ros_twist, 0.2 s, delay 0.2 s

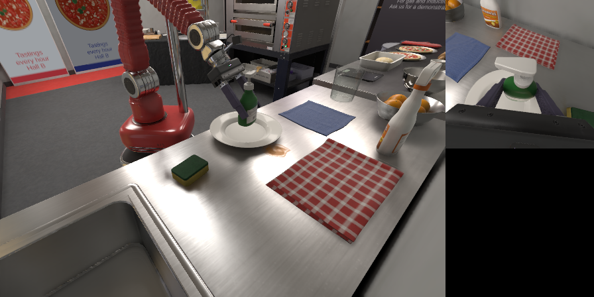R 310 500 122, 31 57 -76, 88 -48 0, 77. Camera 950 477 433, -80 -9 -59, -10 100 -2

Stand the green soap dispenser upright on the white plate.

twist: {linear: {x: -0.056, y: -0.016, z: -0.063}, angular: {x: -0.02, y: -0.02, z: 0.04}}
gripper: {position: 0.067}
